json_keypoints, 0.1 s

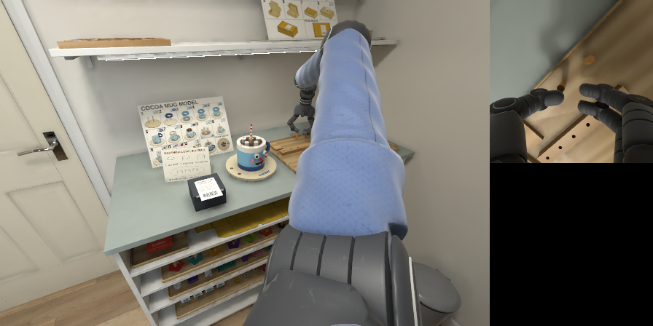R 389 -1221 63, 5 -13 -99, -99 -13 -3, 22, tips 0 -23 159, 15 21 160, -15 21 160. Base. Head -60 32. Camera 98 -91 561, 43 -73 -53, -86 -51 0
{"arm": {"points": [382.6, -1205.7, 181.8, 409.5, -1218.7, 63.8, 368.3, -1224.3, 62.3], "thumb": [0.0, -22.9, 158.8], "index": [15.2, 21.0, 160.1], "middle": [-15.2, 21.3, 160.3]}, "base": [0.0, 0.0, 0.000], "head": [-1.040, 0.553]}

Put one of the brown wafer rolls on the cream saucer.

{"arm": {"points": [382.7, -1204.7, 182.7, 409.7, -1217.9, 64.7, 368.5, -1223.5, 63.2], "thumb": [0.0, -22.9, 158.7], "index": [15.2, 21.1, 160.0], "middle": [-15.2, 21.4, 160.2]}, "base": [-4.3, -8.6, 0.022]}
